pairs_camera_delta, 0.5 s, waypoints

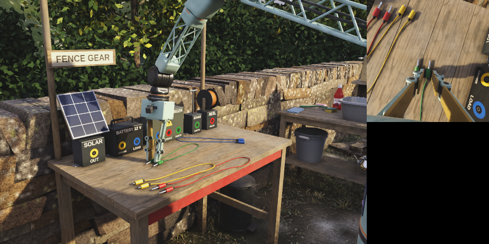R -128 145 1389, -9 99 10, -85 -13 51, 28. Base. Camera 514, 1 -97 -25

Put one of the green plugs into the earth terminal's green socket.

position x=+0 y=+2 z=+0 rotation rx=+0.1 ry=+0.0 rz=+0.1 grip=-28 | base forward=+0 left=+0 turn_left=+0.0
